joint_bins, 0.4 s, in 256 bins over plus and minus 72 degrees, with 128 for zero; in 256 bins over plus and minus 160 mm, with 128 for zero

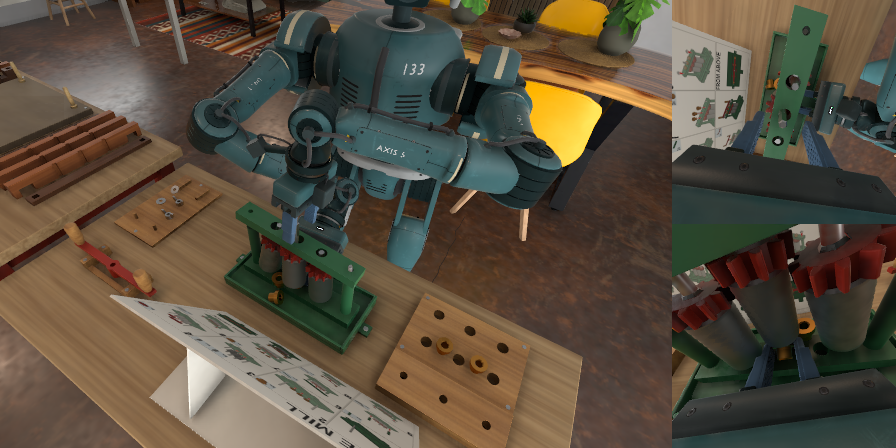R joints 85 8 -126 117 13 -101 -50, 448 -34 850, 90 -7 -42, -8 -100 0, 28. L joints 95 13 -81 89 93 -94 -23, 454 -26 1013, 5 -11 -99, -98 16 -7, 54. Torso joints 358. Base. Camera 846 181 1475, -66 -24 -72, -38 92 5

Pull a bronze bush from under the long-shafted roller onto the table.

128 128 128 128 128 128 128 0 127 128 127 129 126 129 129 125 128 128 128 128
